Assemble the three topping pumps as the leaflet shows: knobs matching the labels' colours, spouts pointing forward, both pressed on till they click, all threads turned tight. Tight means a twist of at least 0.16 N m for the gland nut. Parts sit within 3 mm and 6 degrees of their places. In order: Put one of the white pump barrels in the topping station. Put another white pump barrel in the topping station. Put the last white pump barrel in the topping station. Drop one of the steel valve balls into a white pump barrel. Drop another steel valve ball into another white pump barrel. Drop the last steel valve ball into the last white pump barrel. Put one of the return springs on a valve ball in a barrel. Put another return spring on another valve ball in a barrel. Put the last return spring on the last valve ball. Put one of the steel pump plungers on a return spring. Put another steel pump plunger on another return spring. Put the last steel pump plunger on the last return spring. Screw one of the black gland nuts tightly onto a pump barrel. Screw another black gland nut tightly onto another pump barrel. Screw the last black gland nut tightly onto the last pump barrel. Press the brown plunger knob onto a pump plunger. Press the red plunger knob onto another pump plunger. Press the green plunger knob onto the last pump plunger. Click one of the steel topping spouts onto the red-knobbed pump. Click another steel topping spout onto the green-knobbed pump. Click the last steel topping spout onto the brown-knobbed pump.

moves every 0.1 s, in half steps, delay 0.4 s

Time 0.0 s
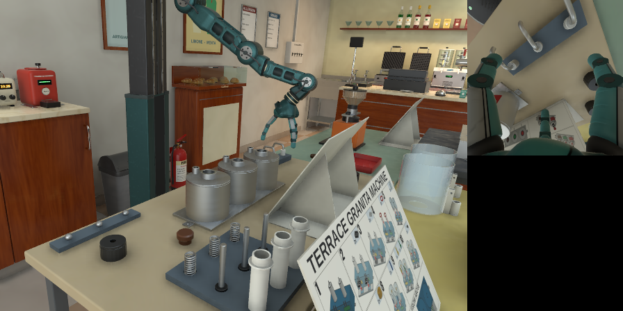C517 R556583579500600500598500478148t500416653i573542653m427542653e517501600

hold
R500500500500490500500t500506500i495497500m505497500
R500500500500476500500t500512500i490494500m510494500
R502500501500466500500t500511500i490494500m510494500
R500502503500462500500t500509500i491495500m509495500
R500500503500462500500t500506500i491495500m509495500
R500500503500464500500t500505500i491495500m509495500
R500500503500464500500t500505500i491495500m509495500
R499498502500462500500t500507500i491495500m509495500
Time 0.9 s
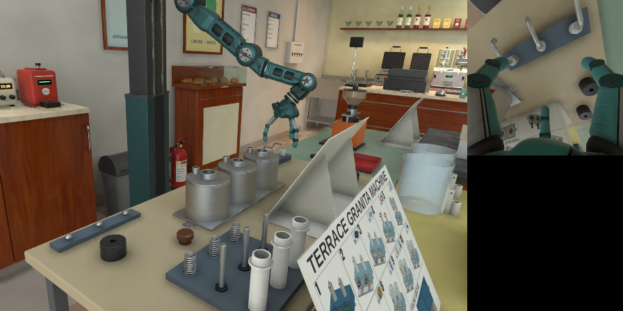C517 R556583579500600500600500497128t500427653i563536653m437536653e517503602

R496496502498462499500t500508500i490495500m510495500
R496498502498464499500t500508500i490494500m510494500
R496500505499464502500t500508500i490494500m510494500
R500498507499464502500t500508500i490494500m510494500
R499496509500464500500t500508500i490494500m510494500
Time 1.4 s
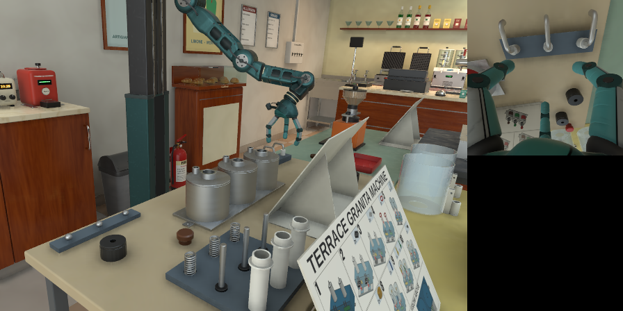C517 R556583579500600501595500532102t500437653i550529653m450529653e513509606

R498494513500464500500t500508500i489494500m511494500
R495492521498462499500t500511500i490494500m510494500
R493488530500462497500t500512500i495497500m505497500
R490486537500464500500t500513500i497498500m503498500
R488482543500464500500t500502499i497498499m503498499
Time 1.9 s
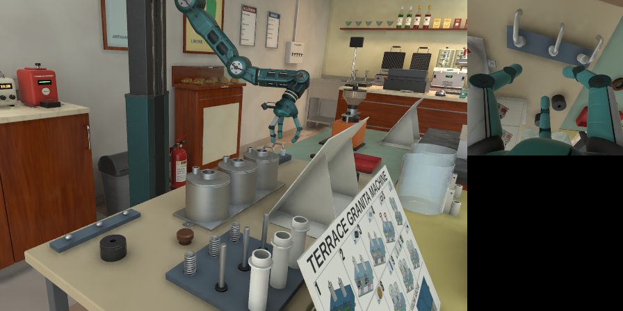C517 R555582581499600500578500562072t500449653i535520653m465520653e508516611

R488480548500464500500t500508497i488493495m512493495
R485478551500464500500t500504500i499500500m501500500
R486478554500464500500t500506500i496498499m504498499
R486478557500464500500t500510498i491495497m509495497
R486478557502462501500t500499500i503502501m497502501
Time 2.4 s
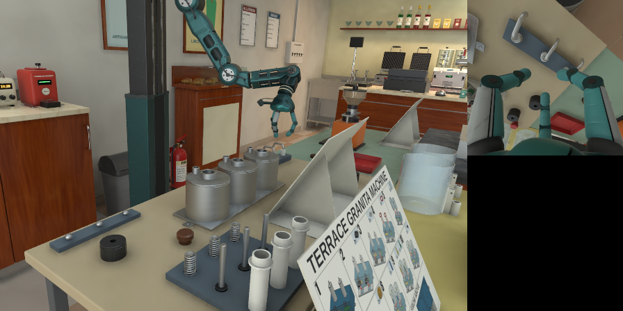C517 R553578591500600500552500585049t500463652i527515652m473515652e499524619

R484478555502462501500t500498501i506504502m494504502
R484476555500464500500t500496502
R486476557500464500500
R485476558502462501500
R485476558502464501500
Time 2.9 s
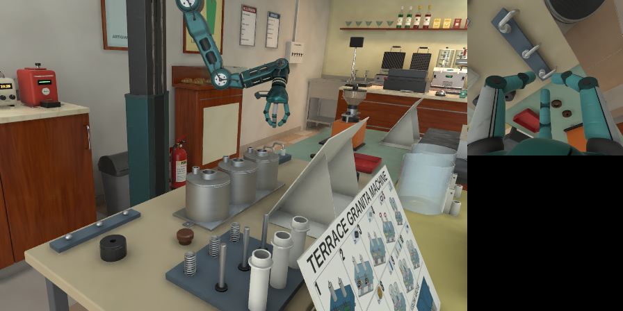C517 R549572605500600500520500598034t500471651i520512651m480512651e489530626

R487476555500464500500
R488480551500466500500
R490486535502476501500
R494494515502490501500
hold
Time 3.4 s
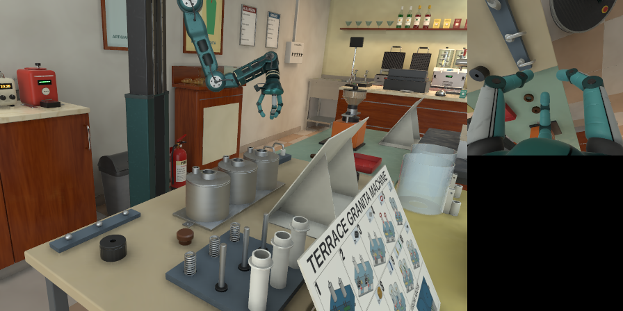C517 R545565621500600500485500599046t500469653i527515653m473515653e482533632

hold
hold
B500500498
B500500494
B500500487
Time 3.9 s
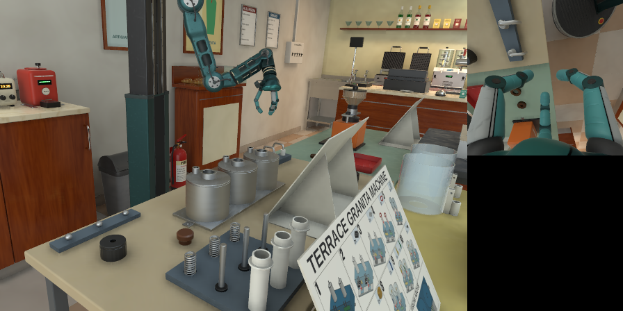C517 R543563627500600500471500596046t500469653i527515653m473515653e479533634

B500500480
B500500473
B500500467
B500500461
B500500455
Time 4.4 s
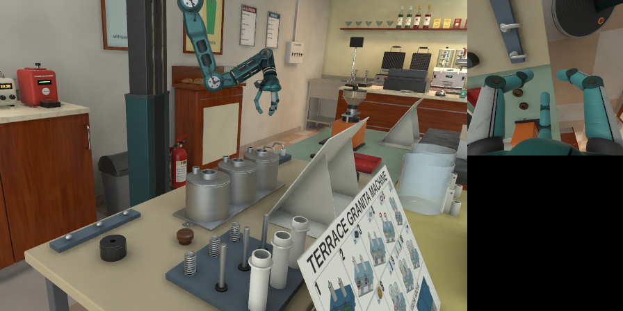C517 R543563624500600500474500597046t500469653i527515653m473515653e479533633

R501500498 B500500450
B500500445
B500500440
R498500499 B500500435
B500500432
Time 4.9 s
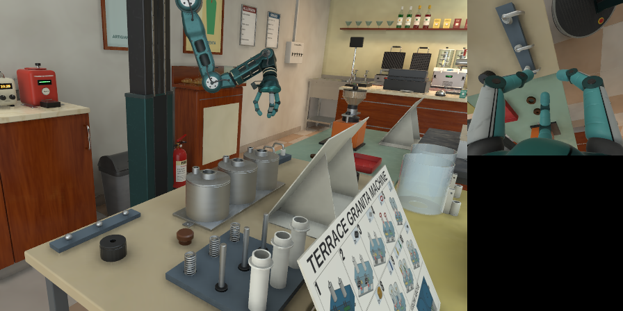C517 R540563609500600500488500599046t500469653i527515653m473515653e479533627

B500500428
B500500424
B500500421
B500500419
B500500417
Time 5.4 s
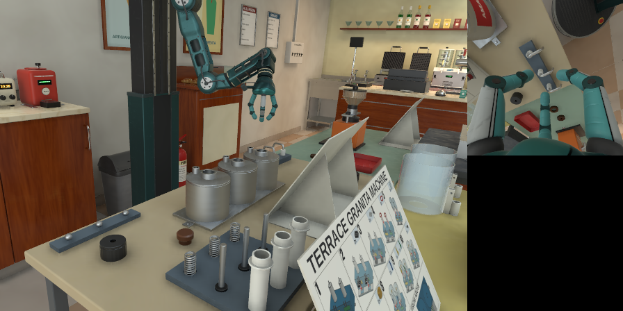C517 R531563584500600500512500599046t500469653i527515653m473515653e476533617

B500500415
B500500414
B500500414
B500500415
B500500415
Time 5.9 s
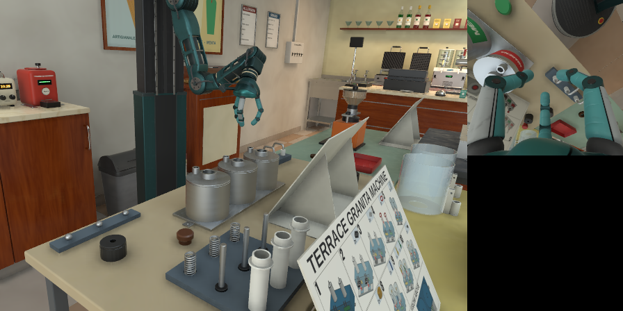C517 R512563557500600500541500591046t500469653i527515653m473515653e469533605

B500500416
B500500418
B500500421
B500500423
B500500426
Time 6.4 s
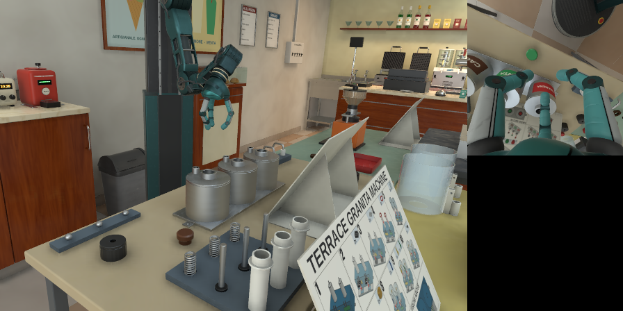C517 R484563536500600500568500574046t500469653i527515653m473515653e459533595

B500500430
B500500434
B500500438
B500500443
B500500449
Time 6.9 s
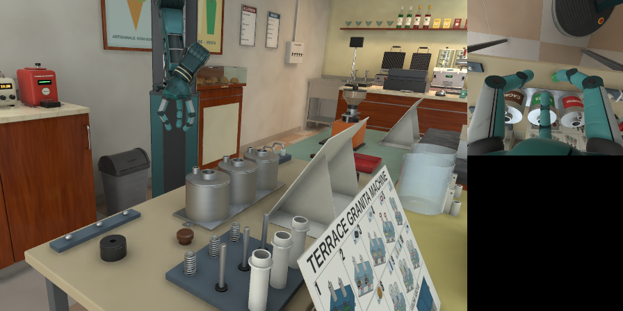C517 R454563526500600500586500551046t500469653i527515653m473515653e446533589

B500500454
B500500460
B500500466
B500500472
B500500478
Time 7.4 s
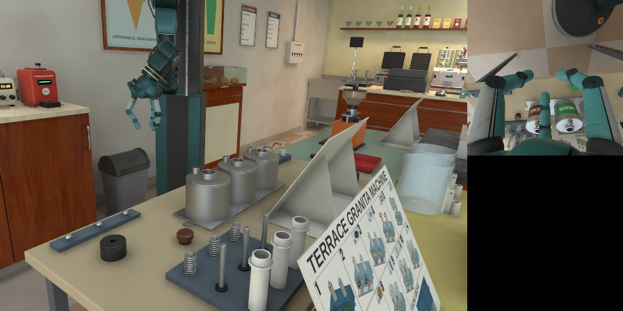C517 R430563524500600500595500531046t500469653i527515653m473515653e436533588

R503500499 B500500484
B500500491
B501500498
B506500503
B514500507
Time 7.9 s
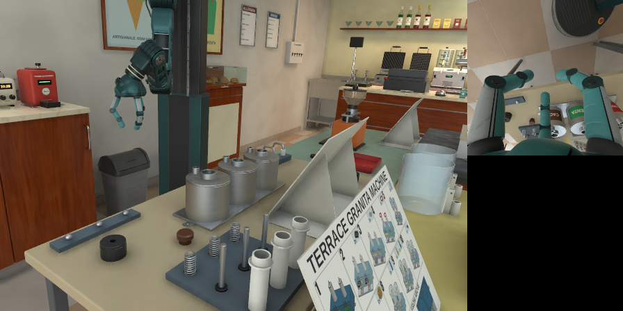C517 R418563525500600500598500521046t500469653i527515653m473515653e430533588

B522500511
B530500515
B537501518
B544501521
B551501523
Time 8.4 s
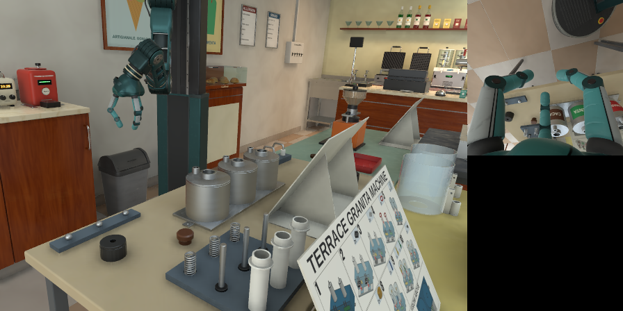C517 R418562522500600500598500521046t500469653i527515653m473515653e429533585

R501500498 B557501525
B561502529
B564502531
B568502531
B570502531
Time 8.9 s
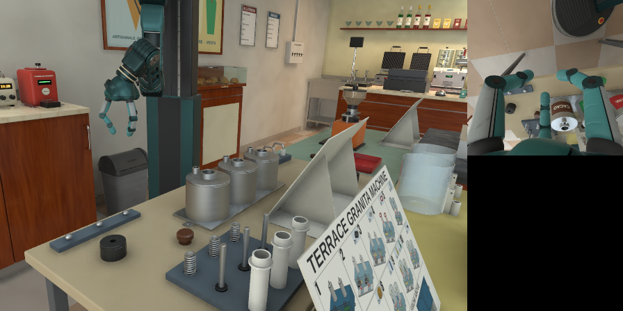C517 R420562499500600500596500528046t500469653i527515653m473515653e427533565

B571502532
B571502532
B570502532
B568502532
B566502531
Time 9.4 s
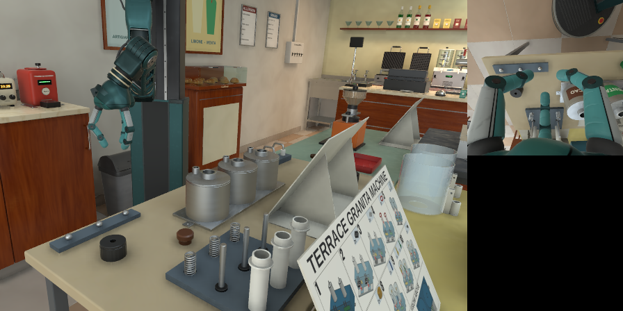C517 R427563462500600500592500539046t500469653i527515653m473515653e426533530

B563502529
B558502526
B552502523
B547501520
B540501517
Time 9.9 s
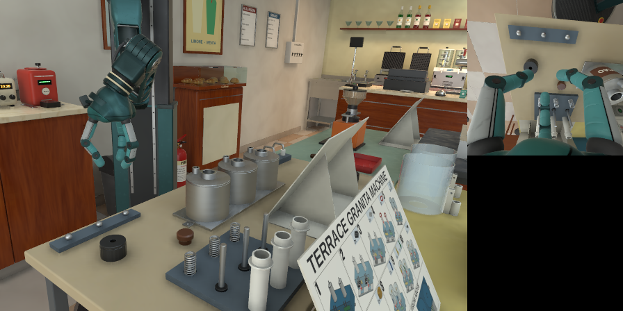C517 R438563427500600500587500550046t500469653i527515653m473515653e429533493

B533501515
B525501511
B517501507
B509500503
hold
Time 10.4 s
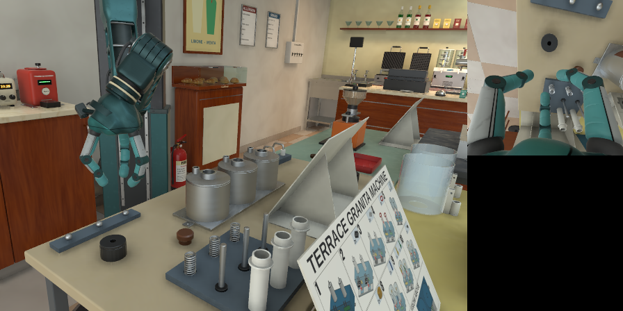C517 R449563403500600501582500557046t500469653i527515653m473515653e434533467

hold
hold
hold
hold
hold
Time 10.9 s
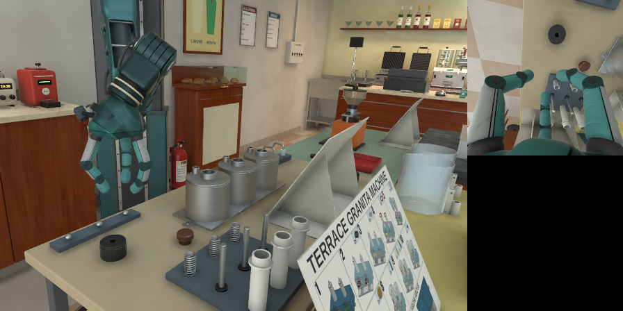C517 R451563397500600500581500558046t500469653i527515653m473515653e436533459

hold
hold
hold
R500510500e500510500
R500528500e500528500
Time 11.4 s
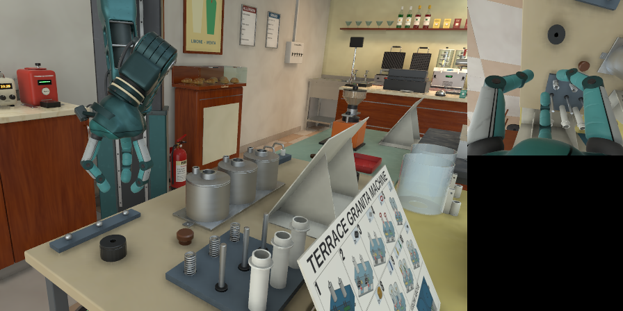C517 R451563397500600500581500559046t500469653i527515653m473515653e436533459

R500542500e500542500
R500548500e500544500
R500546500e498542501
R500538500e500540500
R500522500e502530496
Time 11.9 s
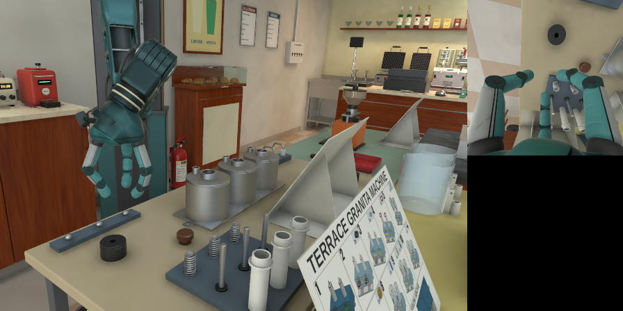C517 R451567397500600500581500559046t500469653i527515653m473515653e436536460

hold
hold
hold
hold
hold
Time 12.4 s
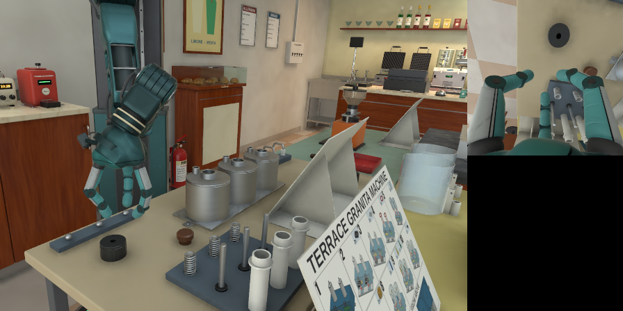C517 R451576397500600500581500559046t500469653i527515653m473515653e436547459

R531498488500490500500
R561494475500478500500
R585492465500470500500
R598492462500468500500
R601490459500466500500
R599490461499464498500
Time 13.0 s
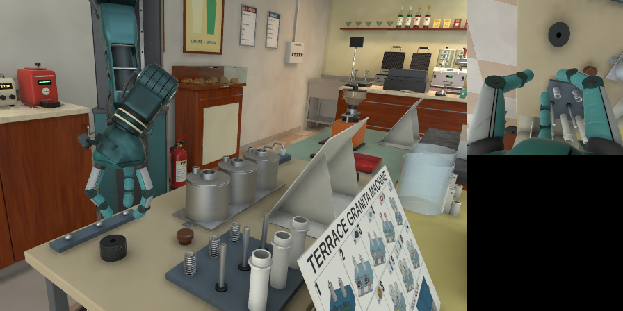C517 R453576397500600500579500561046t500469653i527515653m473515653e437546458

R599490461499464498500
R601490459499466498500
R601490459499466498500
R601492459499466498500
R598492462499466498500
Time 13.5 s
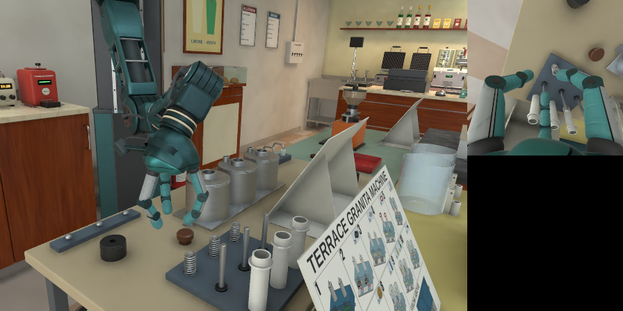C517 R479574387499600501557500582046t500469653i527515653m473515653e451539449

R591496463499468498500
R572504470498472497500
R551512479498480497500
R526512489499490498500
hold
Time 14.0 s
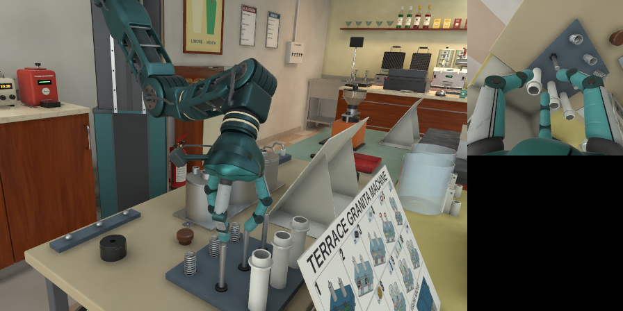C517 R506571376499600501529500596046t500469653i527515653m473515653e466525439

hold
hold
hold
hold
R497518502
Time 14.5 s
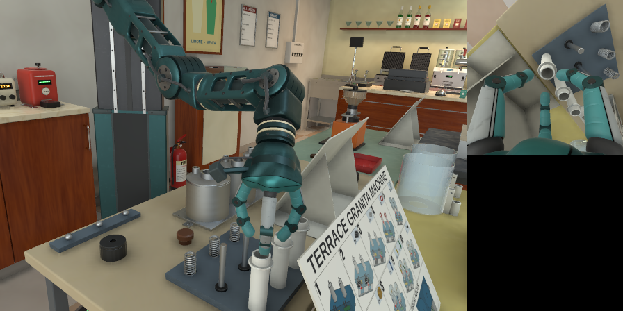C517 R518573372499600500513500599046t500469653i527515653m473515653e473516435

R493534507
R495534506
R498528504
R500522500499500498500
R500518500
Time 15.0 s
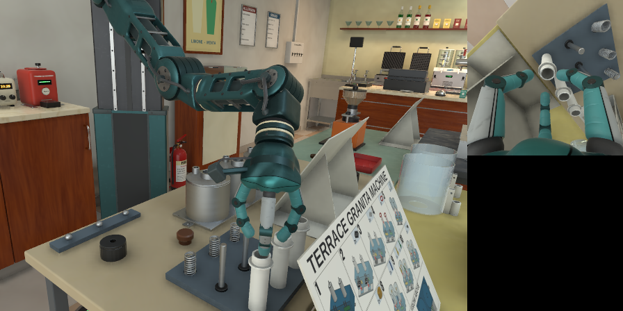C517 R517575372500600500514500599046t500469653i527515653m473515653e473517435

R500510500
hold
hold
hold
Rt500505500i495497500m505497500
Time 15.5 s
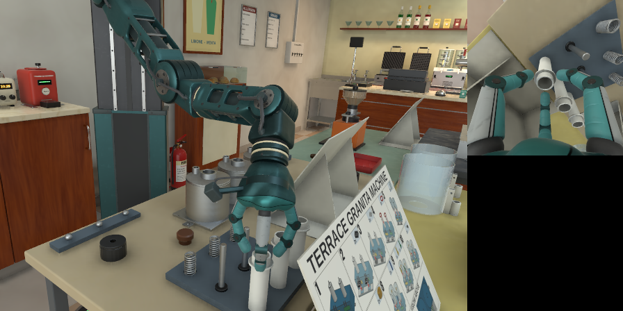C517 R517582373500600500514500599046t500469653i527515653m473515653e472518436

hold
Rt500505500
Rt500505500i495497500m505497500
Rt500505500i495497500m505497500
Rt500505500i495497500m505497500
Rt500501500i499499500m501499500
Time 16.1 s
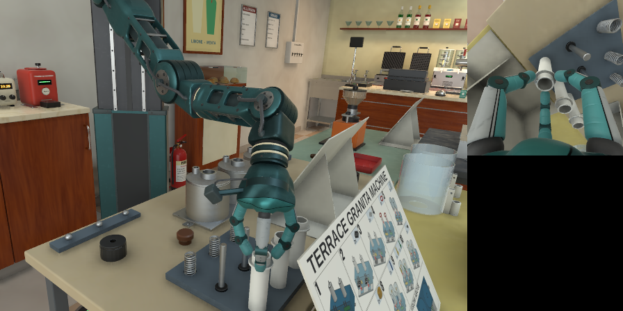C517 R517582373500600500514500599037t500473653i523513653m477513653e472518436

Rt500505497i493496496m507496496
Rt500510495i487492493m513492493
Rt500514494i483490491m517490491
R500484500
R500456500
R498428501500496500500
R494412509500492500500
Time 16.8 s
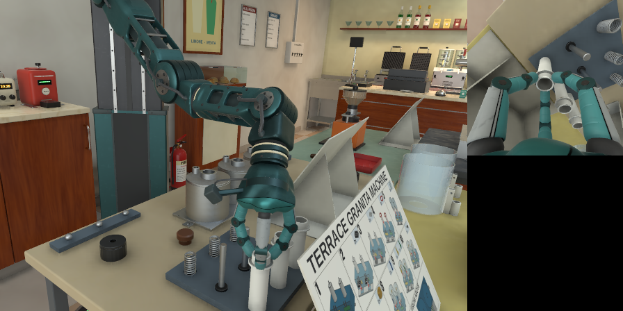C517 R517582373500600500514500599027t500478652i519511652m481511652e472518436

R485412525500490500500
R474422543503488501500
R463440559503488501500
R456466574501488502500
R450492583501488502500
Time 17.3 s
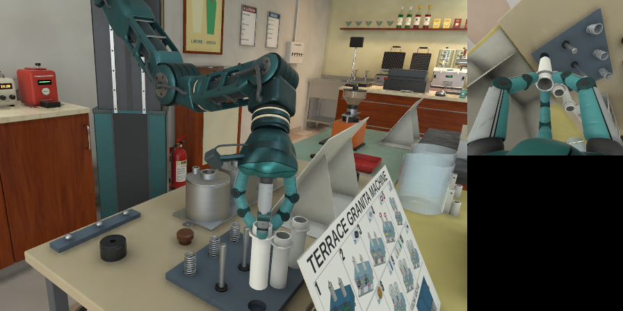C517 R516566374501600499510501599026t500478652i519511652m482511652e471520437

R446510584501488502500
R446520584501488502500
R448524582503488501500
R448524580503488501500
R449524574501488502500
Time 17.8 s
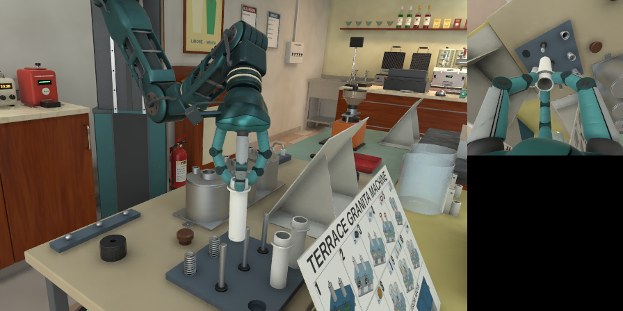C517 R505556392501600499499501600026t500478652i519511652m482511652e464531446

R455522565501490502500
R465518551501492502500
R478512535
hold
hold
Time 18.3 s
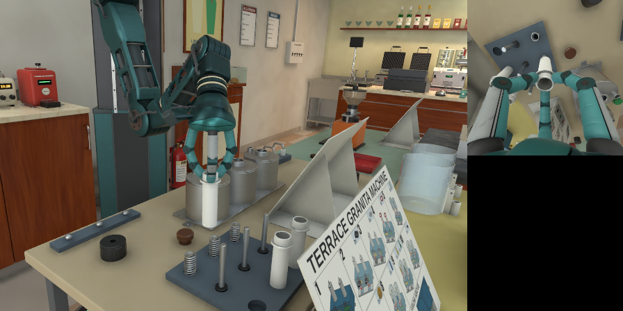C517 R491562413501600499488501599026t500478652i519511652m482511652e449544462

R499500498503500501500
hold
R500500500
R500496500
R500482500e500484500
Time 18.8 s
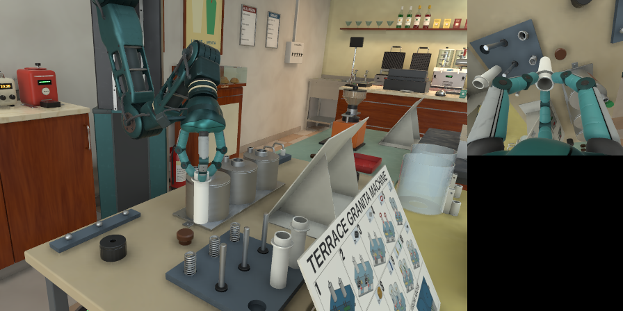C517 R487564419500600500485500599026t500478652i519511652m482511652e443548468

R500466500e498466501
R502454499e500456500
R500448500e505454497
R500450500e503456498
R500454500e500458500
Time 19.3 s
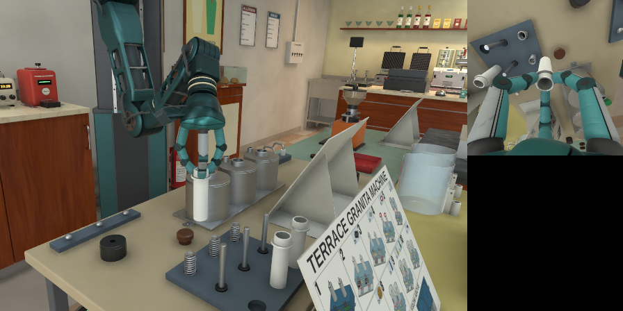C517 R487561419500600501485499599026t500478652i519511652m482511652e443546467

R500458500e498458501
R500462500e497460502
R500474500e492464506
hold
hold
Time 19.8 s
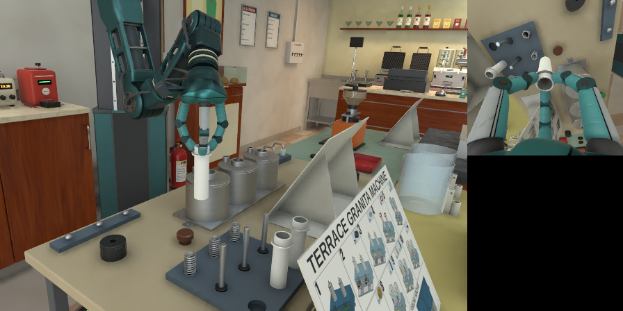C517 R487548419500600500485500599026t500478652i519511652m482511652e444534467

hold
R500498500
hold
Ri484490491m515491492 B500500501
Ri484490491 B500500507
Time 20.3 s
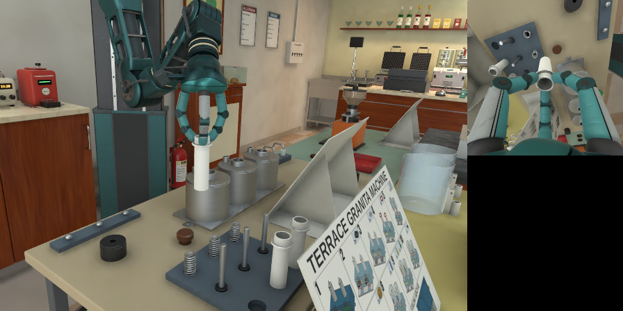C517 R487544419500600501485499599026t500478652i519511652m482511652e443527467

Ri484489491 B500500517
Ri485490491 B500500529
Ri485490491 B500500540
R503500501i485490491 B500500549
Ri485490492 B500500557
R501498502i485490492 B500500564
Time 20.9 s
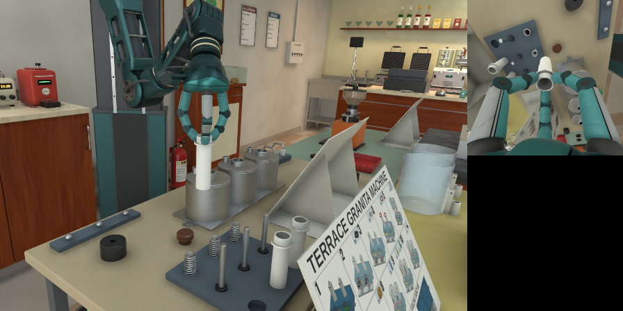C517 R488544420500600501483499599026t500478652i518511652m482511652e444527468

Ri485490492 B500500571
Ri485490492 B500500575
R501500502i485490492 B500500578
R501500502500498500500i485490492 B500500579
Ri485490492 B500500580
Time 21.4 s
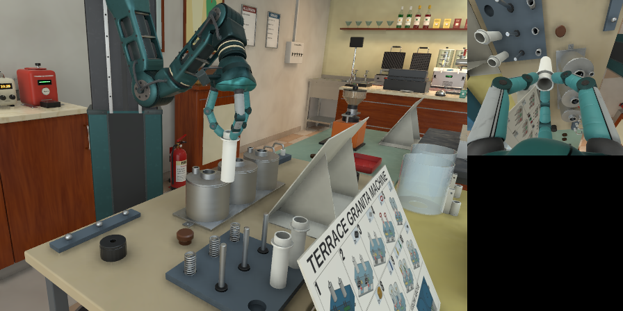C517 R503544435500600501465499594026t500478652i518511652m482511652e450527473

Rt500513494i485490492 B500500578
Ri485489492 B500500575
Ri485489492 B500500570
Ri485489492m515491492 B500500564
Ri485489492m515491492 B500500557
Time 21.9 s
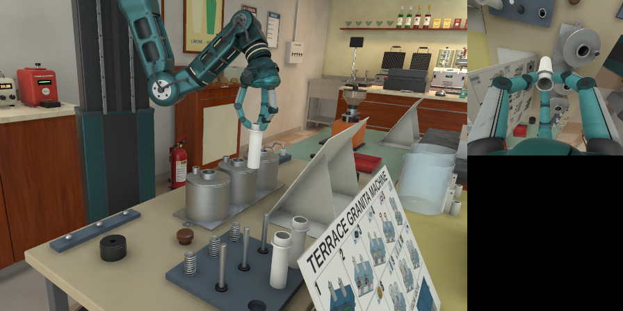C517 R519544462500600500438499579026t500478652i518511652m482511652e458527483

Ri485489492m515491492 B500500549
R500500498i485489492m515491492 B500500539
Ri485489492m515491492 B500500529
R498498498i485489492m515491492 B500500518
R499498498i485489492m515491492
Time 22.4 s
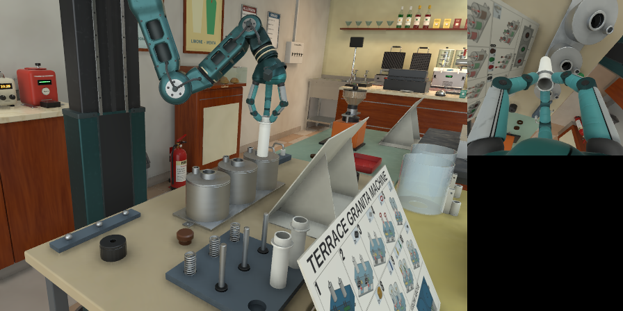C517 R526544488500600500420499561026t500478652i518511652m482511652e461527493

R499500498500502500500i485489492m515491492
R500500498i485489492m515491492
Ri485489492m515491492
Ri485489492m515491492
Ri485489492m515491492
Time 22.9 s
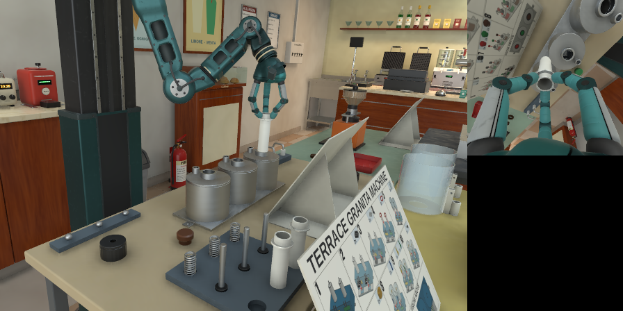C517 R527544498500600500415500553026t500478652i518511652m482511652e462527496

Ri485489492m515491492
Ri485489492m515491492
Ri485489492m515491492
Ri485489492m515491492
R496500499i485489492m515491492
R480498499i485489492m515491492
R459496498i486489492m515491492
R439496495i486489492m515491492
R430498492i486489492m515491492
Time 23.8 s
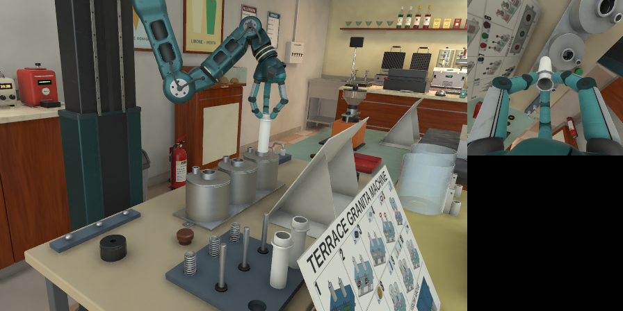C517 R527544497500600500416500554026t500478652i518511652m482511652e462527496

R434506493i486489492m515491492
R448518495500502500500i486489492m515491492
R471526499i486489492m515491492
R492526500i486489492m515491492
R500516500i486489492m515491492
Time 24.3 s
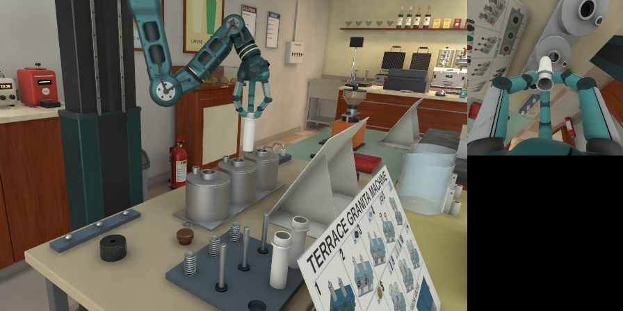C517 R514543496500600500416500554026t500478652i519511652m482511652e453529495

Ri486489492m515491492
Ri486489492m515491492
Ri486489492m515491492
R500500500i486489492m515491492
R502504500i486489492m515491492
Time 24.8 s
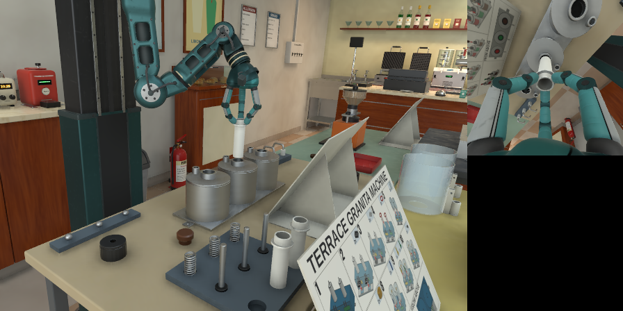C517 R508548496500600500416500554026t500478652i519511652m482511652e443531493

R502508500i486489492m515491492
R502508500i486489492m515491492
R500508500i486489492m515491492
R500508500i486489492m515491492
R500508500i486489492m515491492
R500508500i486489492m515491492
R500508500i486489492m515491492
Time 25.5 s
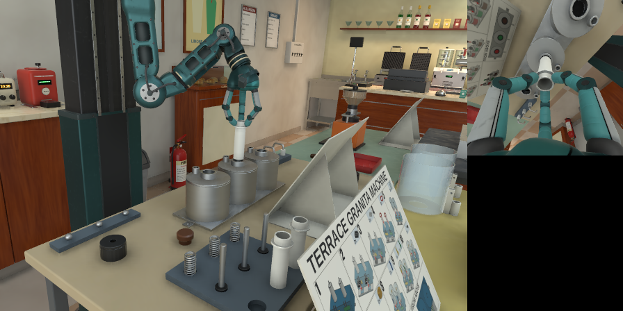C517 R509550496500600500416500554026t500478652i519511652m482511652e442531493

Ri486489492m515491492
Ri486489492m515491492
Ri486489492m515491492
Ri486489492m515491492
R498504500i486489492m515491492
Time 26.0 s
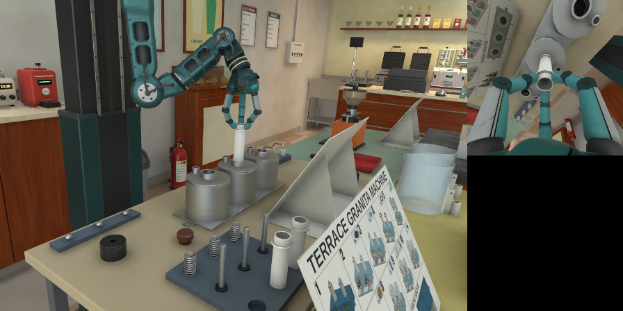C517 R509552496500600500416500554026t500478652i519511652m482511652e441531492

R498528500i486488492m515491492
R500554500i486488492m515491492
R498568500i486488492m515491492
R498568500i486488492m515491492
R498568500i486488492m515491492
R500564500i486488492m515491492
R500544500i486488492m515491492
